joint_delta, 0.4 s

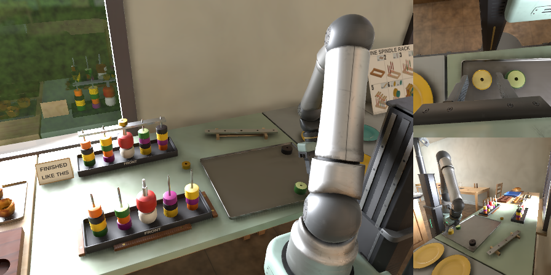R joints 124 31 3 118 -19 60 -17, -188 -274 47, 0 50 -87, 100 0 0, 55. Torso joints 470. Base. Camera 467 358 718, -31 -79 -53, -93 36 1

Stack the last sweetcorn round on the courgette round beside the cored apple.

R495524494502496473508500
